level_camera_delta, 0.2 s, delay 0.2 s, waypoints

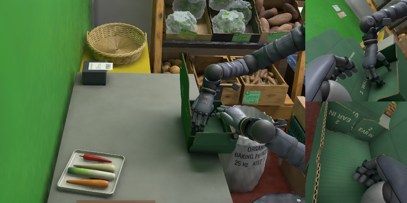R 255 936 1353, 0 100 2, -43 2 -90, 52, tips 15 13 125, 21 80 125, 4 82 125, -13 81 122, -27 83 109. L 304 804 1167, -22 85 48, 34 53 -78, 79, tips 15 1 124, 21 -93 125, 4 -93 125, -12 -94 122, -28 -95 107. Base. Camera 954, 3 52 85, 100 -5 0

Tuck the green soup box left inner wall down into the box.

R501511501503499498505t500500500i501508500m500502501r500500500l500500500 L482491584478521492497t499497500i500501500m500501501r499500500l500500500 B500500499
